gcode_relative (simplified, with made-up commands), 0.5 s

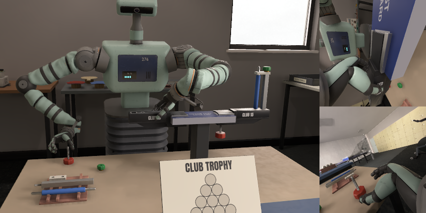R 306 -335 43, 87 36 -34, 42 -90 10, 58, tips 13 4 105, 18 75 106, 3 75 105. L 495 19 220, 0 -66 -75, 100 -1 0, 34, tips 12 -13 105, 17 -59 105, 3 -60 105. Base. Camera 1562 -181 498, -96 19 -22, 19 98 2

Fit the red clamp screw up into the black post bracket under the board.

T1 G91 G1 X36.1 Y14.4 Z-20.7 A0.1 B0.1 C1.8 S56.7
T1 M100 (thumb) 0.4 1.0 -0.2
T1 M100 (middle) 0.0 -3.2 0.0
T2 G91 G1 X0.0 Y0.0 Z0.0 A0.0 B0.0 C0.0 S19.2
